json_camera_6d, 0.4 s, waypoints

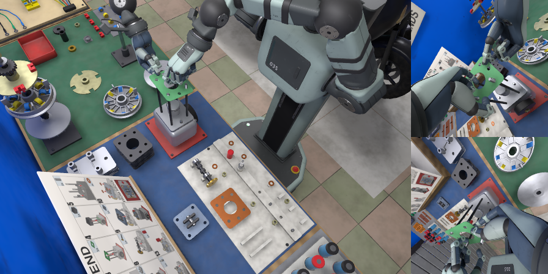R -134 -175 804, 59 77 -25, -11 38 92, 0, tips 12 34 104, 14 42 105, 5 38 53, -8 35 47. L -68 -159 803, -3 50 87, 79 -52 33, 23, tips 13 -15 91, 14 -64 91, 6 -37 62, -8 -34 55. Base. Camera 880, 4 -48 -88
{"right": {"position": [-0.134, -0.175, 0.804], "rotation": [-0.801, 0.511, -0.313, -0.114, 0.383, 0.917], "gripper": 0.000, "thumb": [0.012, 0.034, 0.104], "index": [0.014, 0.042, 0.105], "middle": [0.005, 0.038, 0.053], "ring": [-0.008, 0.035, 0.047]}, "left": {"position": [-0.068, -0.159, 0.803], "rotation": [-0.614, -0.694, 0.376, 0.788, -0.522, 0.325], "gripper": 0.023, "thumb": [0.013, -0.015, 0.091], "index": [0.014, -0.064, 0.091], "middle": [0.006, -0.037, 0.062], "ring": [-0.008, -0.034, 0.055]}, "base": [0.000, 0.000, 0.000]}

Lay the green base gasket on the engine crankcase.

{"right": {"position": [-0.134, -0.175, 0.804], "rotation": [-0.801, 0.511, -0.313, -0.114, 0.383, 0.917], "gripper": 0.000, "thumb": [0.014, 0.045, 0.100], "index": [0.016, 0.031, 0.101], "middle": [0.005, 0.038, 0.053], "ring": [-0.008, 0.035, 0.047]}, "left": {"position": [-0.067, -0.165, 0.791], "rotation": [-0.614, -0.694, 0.376, 0.788, -0.522, 0.325], "gripper": 0.023, "thumb": [0.013, -0.015, 0.091], "index": [0.014, -0.064, 0.091], "middle": [0.006, -0.037, 0.062], "ring": [-0.008, -0.034, 0.055]}, "base": [0.000, 0.000, 0.000]}
